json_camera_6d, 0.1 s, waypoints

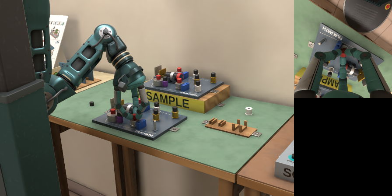R -37 48 1117, 13 93 35, -78 -12 61, 11, tips 0 -13 152, 12 7 152, -12 7 152. Base. Camera 480, -6 -94 -35
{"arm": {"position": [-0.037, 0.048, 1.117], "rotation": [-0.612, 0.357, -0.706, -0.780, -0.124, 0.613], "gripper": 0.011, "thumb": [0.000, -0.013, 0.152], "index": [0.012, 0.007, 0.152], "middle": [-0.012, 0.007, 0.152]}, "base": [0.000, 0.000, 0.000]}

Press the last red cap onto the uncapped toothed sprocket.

{"arm": {"position": [-0.037, 0.052, 1.118], "rotation": [-0.612, 0.356, -0.706, -0.780, -0.125, 0.613], "gripper": 0.007, "thumb": [0.000, 0.009, 0.139], "index": [-0.014, -0.009, 0.131], "middle": [0.015, -0.010, 0.131]}, "base": [0.000, 0.000, 0.000]}
